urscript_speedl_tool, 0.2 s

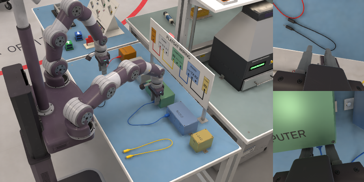R 128 1302 1364, -1 100 0, 47 0 -88, 32. L -186 1166 1477, 1 100 0, 47 0 -88, 32. Base. Camera 1349, 1 67 74, 100 -1 0

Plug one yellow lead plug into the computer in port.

speedl(in_tool([-0.021, 0.003, -0.015, 0.01, -0.04, 0.00]), a=5) # right
rq_move(169) # right
speedl(in_tool([-0.014, 0.075, 0.015, -0.01, -0.01, 0.52]), a=5) # left
rq_move(161) # left
set_base([0.000, 0.000, 0.00])
